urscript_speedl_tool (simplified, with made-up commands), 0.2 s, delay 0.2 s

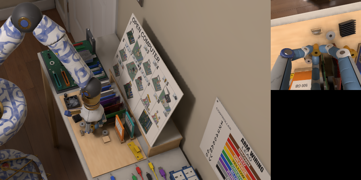R -77 1473 966, 0 100 0, 28 0 96, 16, tips 0 -15 145, 14 8 146, -14 7 145. Base. Camera 1516, 5 78 62, 100 -6 0

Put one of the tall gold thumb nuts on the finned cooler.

speedl(in_tool([0.015, 0.027, -0.173, 0.00, 0.00, -0.21]), a=5)
rq_move(254)
set_thumb([0.000, 0.000, 0.000])
set_index([0.000, 0.000, 0.000])
set_middle([0.000, 0.000, 0.000])
set_base([0.000, 0.000, 0.00])
